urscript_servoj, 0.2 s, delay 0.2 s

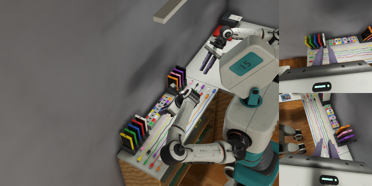R joints 137 79 -118 116 -60 72 -29, 422 -260 230, 26 48 -84, 90 -44 3, 24. L joints 131 48 -100 130 -95 83 82, 455 164 282, 65 -1 -76, 0 -100 0, 20. Torso joints 353. Base. Camera -138 1036 1544, 44 -53 -72, -83 -55 -11
servoj([2.3888, 1.3767, -2.0653, 2.0197, -1.0558, 1.2637, -0.5006]) # right
rq_move(207) # right
servoj([2.2916, 0.8315, -1.7366, 2.2677, -1.6564, 1.4416, 1.4397]) # left
rq_move(215) # left
set_torso([0.353])
set_base([0.000, 0.000, 0.0000])

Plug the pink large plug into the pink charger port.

servoj([2.2366, 1.1153, -2.0768, 1.6354, -1.0513, 1.3719, -0.8429]) # right
servoj([2.2290, 0.6340, -1.7401, 2.2920, -1.7258, 1.4428, 1.6693]) # left
set_base([0.000, 0.000, 0.0001])
